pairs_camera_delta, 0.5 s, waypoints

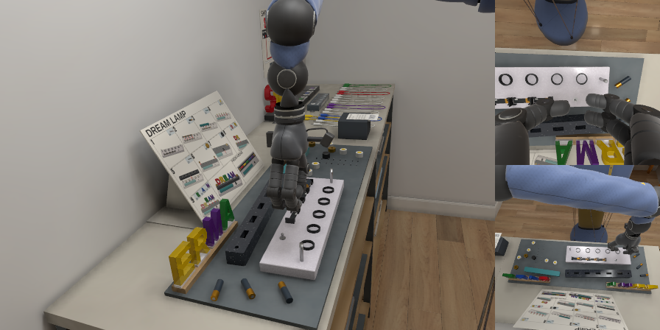R 97 79 824, 8 93 35, -41 35 -84, 23, tips 0 -23 159, 15 22 160, -15 22 160. Base. Camera 1392, -9 -92 -39

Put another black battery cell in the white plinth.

position x=-25 y=+89 z=-89 rotation rx=+2.8 ry=+38.7 rz=+18.0 grip=+1 thumb thumb_x=+0 thumb_y=+0 thumb_z=+0 index index_x=+0 index_y=+0 index_z=+0 middle middle_x=+0 middle_y=+0 middle_z=+0 | base forward=+0 left=+0 turn_left=+0.0
